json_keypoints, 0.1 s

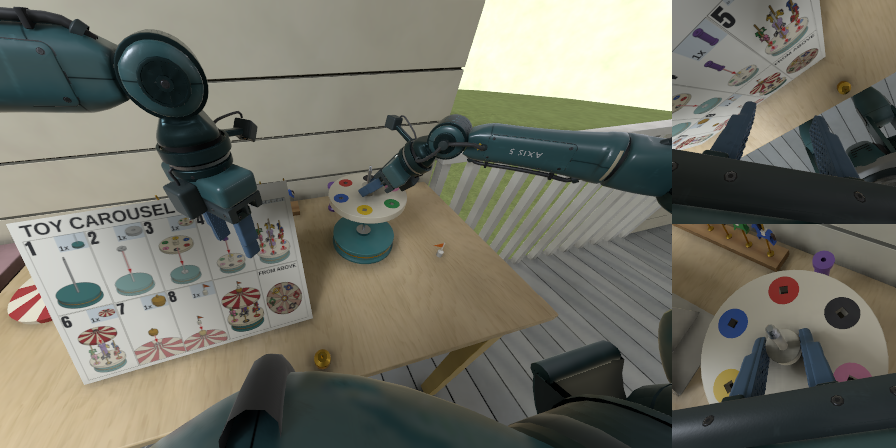R 552 -212 189, 50 46 -73, 68 -74 1, 31. L 380 66 250, 0 -1 -100, -72 -69 0, 56. Base. Head -14 42. Camera 110 -21 498, 72 -18 -67, -24 -97 0
{"right": {"points": [491.7, -267.0, 277.0, 534.8, -193.4, 188.8, 569.4, -231.1, 189.1]}, "left": {"points": [379.9, 66.5, 369.9, 353.0, 39.6, 250.0, 407.8, 92.0, 249.9]}, "base": [0.0, 0.0, 0.000], "head": [-0.245, 0.734]}

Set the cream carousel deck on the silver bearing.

{"right": {"points": [491.7, -267.0, 227.0, 545.2, -204.8, 138.9, 559.0, -219.7, 139.0]}, "left": {"points": [380.1, 66.8, 370.2, 353.1, 39.9, 250.2, 407.9, 92.3, 250.1]}, "base": [-0.1, 0.1, 0.000]}
